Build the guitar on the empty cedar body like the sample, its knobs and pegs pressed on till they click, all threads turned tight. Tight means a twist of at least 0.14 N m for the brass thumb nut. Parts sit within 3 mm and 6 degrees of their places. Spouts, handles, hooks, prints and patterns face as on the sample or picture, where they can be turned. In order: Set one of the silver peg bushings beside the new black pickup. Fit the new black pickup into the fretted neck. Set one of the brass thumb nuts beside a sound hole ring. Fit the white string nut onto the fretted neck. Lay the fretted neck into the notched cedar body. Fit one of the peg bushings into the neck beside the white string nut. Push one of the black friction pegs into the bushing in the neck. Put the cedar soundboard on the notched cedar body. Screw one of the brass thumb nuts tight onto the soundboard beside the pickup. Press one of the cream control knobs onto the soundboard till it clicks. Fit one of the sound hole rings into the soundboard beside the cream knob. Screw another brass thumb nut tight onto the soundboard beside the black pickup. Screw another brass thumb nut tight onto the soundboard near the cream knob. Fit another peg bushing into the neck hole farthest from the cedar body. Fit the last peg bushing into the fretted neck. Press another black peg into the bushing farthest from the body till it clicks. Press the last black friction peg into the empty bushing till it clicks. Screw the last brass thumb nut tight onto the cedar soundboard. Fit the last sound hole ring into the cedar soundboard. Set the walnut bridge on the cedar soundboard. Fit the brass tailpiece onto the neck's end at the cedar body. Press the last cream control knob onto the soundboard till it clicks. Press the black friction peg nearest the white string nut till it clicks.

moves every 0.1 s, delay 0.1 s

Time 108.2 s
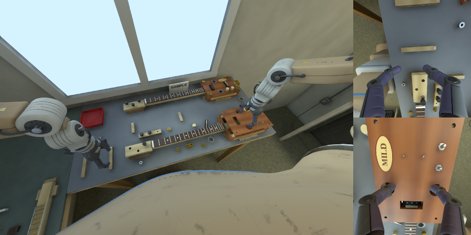C558 R595643339507600502526500404070t500457646i500544647e617540304 L421638285500600500475500597047t500532646i500468646e378542267 E486557

hold
R498499498
R497501498
R497502497
R497502497
R497503497
R498504498
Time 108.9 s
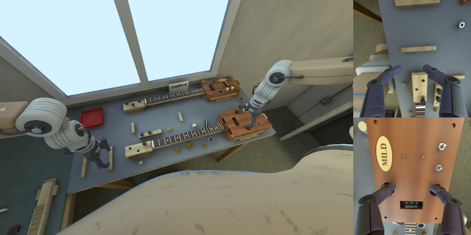C558 R594644339507600502526500404070t500457646i500544647e616541305 L421638285500600500475500597047t500532646i500468646e378542267 E486557

R499504498
R499503499
R500503499
R500503499
R499504498
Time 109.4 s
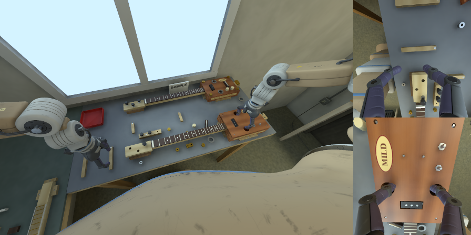C558 R594647339508600502526500404070t500457646i500544647e615542306 L421638285500600500475500597047t500532646i500468646e378542267 E486557

R499504498
R499503499
R499502499
hold
R500498499
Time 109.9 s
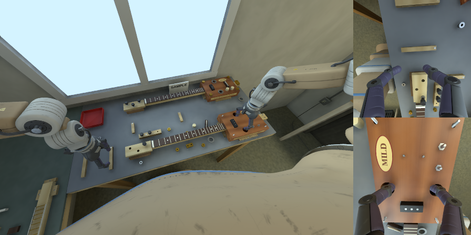C558 R593650339507600502526500404070t500457646i500544647e614544306 L421638285500600500475500597047t500532646i500468646e378542267 E486557

R500498498
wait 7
Rt500519497i500472495
Rt500499500i500500501
R500498499t500498500i500502500
Rt500496500i500504500
Rt500492500i500507500
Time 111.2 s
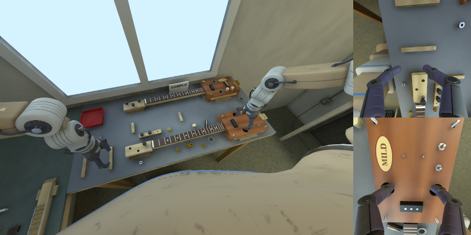C558 R594650338507600502526500404075t500454646i500546647e615544306 L421638285500600500475500597047t500532646i500468646e378542267 E486557

Rt500492500i500507500
Rt500495500i500504500
Rt500499500
hold
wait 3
R499496498
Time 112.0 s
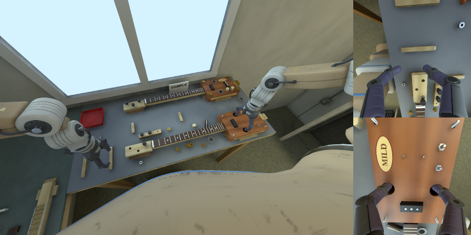C558 R594650339508600502526500404089t500447646i500552647e615544306 L421638285500600500475500597047t500532646i500468646e378542267 E486557

R499493498
R499489499
R498485499
R491481498500496500500t500513500i500489500
R482479495500489500500
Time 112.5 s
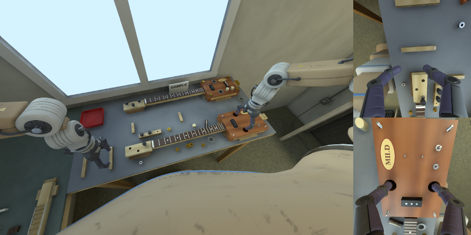C558 R593645338508600502527500404088t500447646i500552647e616542305 L421638285500600500475500597047t500532646i500468646e378542267 E486557

R470481493500481501500i500489500
R460487491499476501500t500504500i500489500
R452493490499472501500t500502500i500488500
R448496489499469501500t500506500i500488500
R447498489499468501500t500511500i500488500e465499523
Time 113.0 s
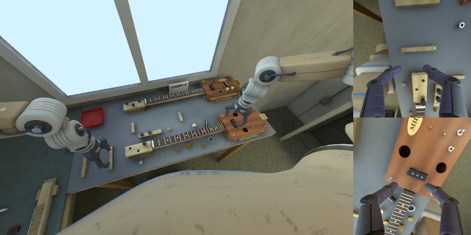C558 R574639335505600504563500422057t500461646i500534647e611539310 L421638286500600500475500597047t500532646i500468646e378542267 E486557

R446498489498468501500t500512500i500494499e460499523
R447498489498469501500t500507500i500498499e460500520
R446499488499469501500t500507498i500486496e457499518
R446499488499468501500t500503500i500498500
R448498489498469501500t500512497i500484495
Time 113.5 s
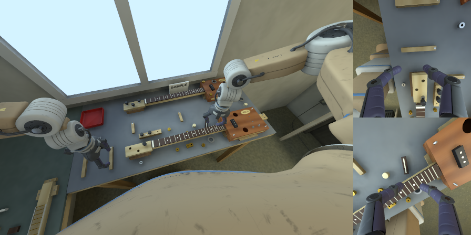C558 R545639329502600503596499471030t500474645i500521645e590538321 L421638285500600500475500597047t500532646i500468646e378542267 E486557

R450499490498471501500t500500501i500504502
R455501491499473501500
R461503492499477501500t500495502
R468505493499481500500
R477507494499484500500
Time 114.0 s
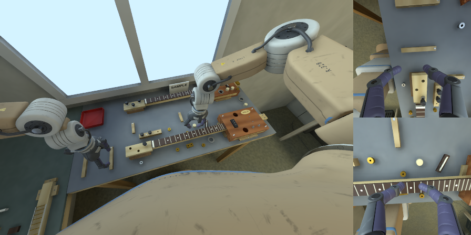C558 R521640325500600501598500520031t500475646i500523647e567540325 L421638285500600500475500597047t500532646i500468646e379542267 E486557

R486509496500488501500i500501500
R493508498500493501500
R498506499
R501503499
hold
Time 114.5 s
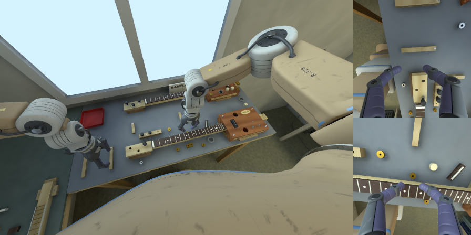C558 R515645324500600500594500535032t500475646i500524647e559543324 L421638285500600500475500597047t500532646i500468646e379542267 E486557

R501499499
hold
R501499499
hold
hold
R503499499
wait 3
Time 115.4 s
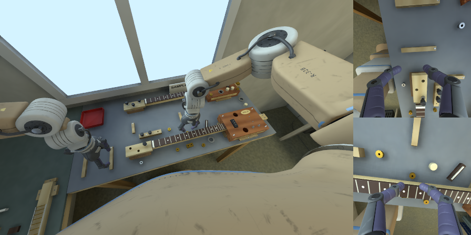C558 R515645324500600500594500535032t500475646i500524647e559543324 L421638285500600500475500597047t500532646i500468646e379542267 E486557

R501499500
hold
R501499499
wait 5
R501505500t500502499i500497499
R500512502t500506498i500492497
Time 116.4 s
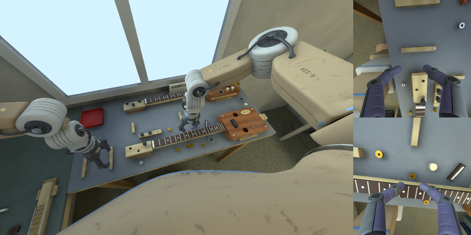C558 R515645324500600500594500535032t500475646i500524647e559543324 L421638285500600500475500597047t500532646i500468646e379542267 E486557

R500515502t500502499i500497499
R500515500t500505499i500493498
R501514499t500501501i500501502
R501513499501500500500t500502500i500497500
R501511499t500498501i500503501
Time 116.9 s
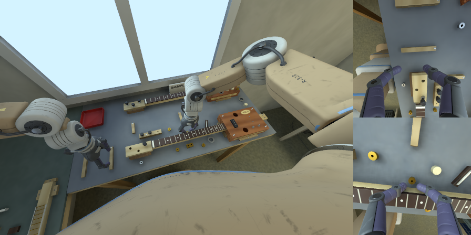C558 R515653325500600500594500535020t500481645i500517645e558548323 L421638285500600500475500597047t500532646i500468646e379542267 E486557

R501509499t500499501i500501501
R501507499i500502501
R501506499t500504501i500496501
R501505499t500505500
R501503499t500506500i500495500
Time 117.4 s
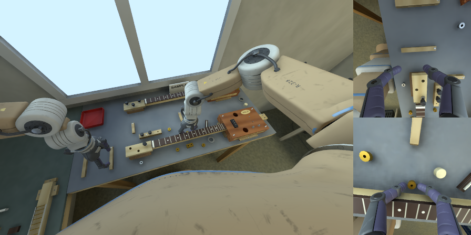C558 R515658325500600500594500535022t500480646i500519647e556552322 L421638285500600500475500597047t500532646i500468646e379542267 E486557

R501501499t500506500i500494500
Rt500504499i500494498
Rt500507497i500488495
Rt500511495i500482492
Rt500511495
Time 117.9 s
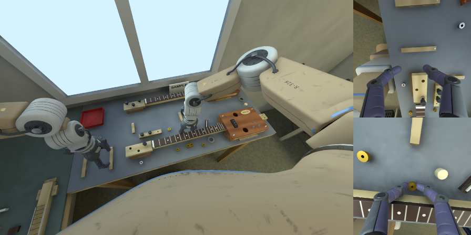C558 R515659325500600500594500535014t500484647i500515647e556553322 L421638285500600500475500597047t500532646i500468646e379542267 E486557

Rt500507497i500489496
Rt500504498i500493497
hold
hold
R500497500
R500494501
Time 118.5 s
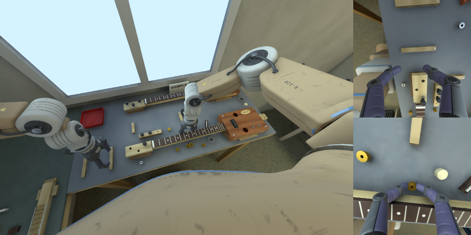C558 R515659325500600500594500535014t500484646i500515646e556553322 L421638285500600500475500597047t500532646i500468646e379542267 E486557

R500488501
R501483500
R501474500
R503466500
R510459503
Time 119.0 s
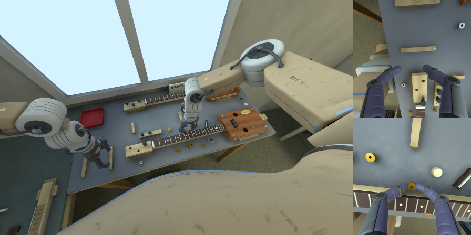C558 R515652326500600501594500535014t500484646i500515646e558548323 L421638285500600500475500597047t500532646i500468646e379542267 E486557

R519456507t500506498i500491497
R532465512t500508497i500490496
R542476516t500509497i500488496e538478499
R549488520t500510496i500487495e539486496
R551495521t500508497i500488496
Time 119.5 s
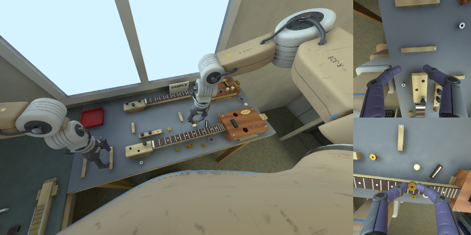C558 R530633332499600501594500535014t500485646i500515646e577533324 L421638285500600500475500597047t500532646i500468646e378542267 E486557

R553498521t500504499i500493498
R551499520
R547500519500501499500t500504498
R542500517t500505498
R536502514
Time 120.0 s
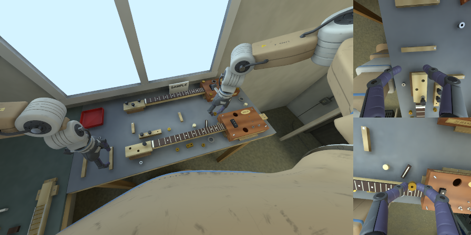C558 R553633342500600500594500534015t500484646i500515647e592531320 L421637285500600500475500597047t500532646i500468646e378541267 E486557

R529504511e514507495
R521506507e509509497
R514507505
R508507502
R502503500
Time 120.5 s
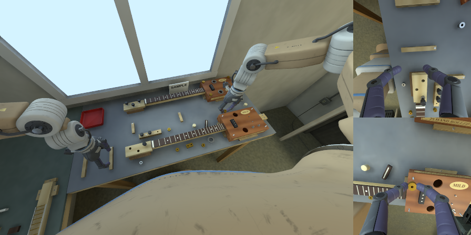C558 R568636348500600500594500534015t500484646i500515647e599535317 L421638285500600500475500597047t500532646i500468646e378542267 E486557

R500501499
hold
hold
R499498498
hold
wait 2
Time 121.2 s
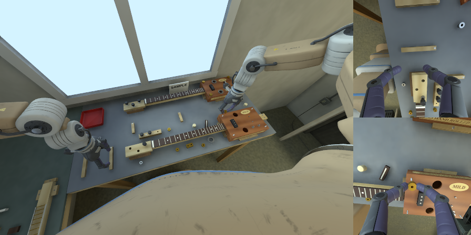C558 R569638349500600500594500534015t500484646i500515647e599535317 L421638285500600500475500597047t500532646i500468646e378542267 E486557

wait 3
R499498498
hold
R499498499
hold
hold
R500503497500488500500
R500508497500477500500
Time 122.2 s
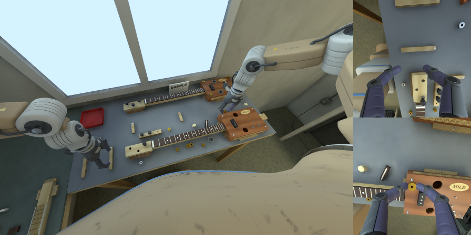C558 R568638349500600500594500535015t500484646i500515647e599535317 L421638285500600500475500597047t500532646i500468646e378542267 E486557

R500510497500475500500
R500510498500479500500i500492497
R500508499501487500500
R500507499
R499506498
